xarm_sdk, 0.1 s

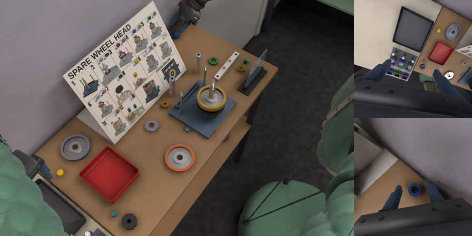R 823 -283 906, 45 45 -77, 71 -71 0, 59. L 708 594 1186, 0 0 -100, 0 -100 0, 110. Camera 298 659 1903, 26 -47 -84, -88 -47 -1
right.set_servo_cartesian([823.2, -283.3, 906.3, 179.8, -39.9, 45.3])
right.set_gripper_position(456)
left.set_servo_cartesian([708.1, 593.8, 1185.9, 179.9, 0.1, 0.0])
left.set_gripper_position(850)

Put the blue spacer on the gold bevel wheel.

right.set_servo_cartesian([823.3, -283.2, 906.4, 179.8, -39.9, 45.3])
right.set_gripper_position(414)
left.set_servo_cartesian([708.1, 593.9, 1185.7, 179.9, 0.1, 0.0])
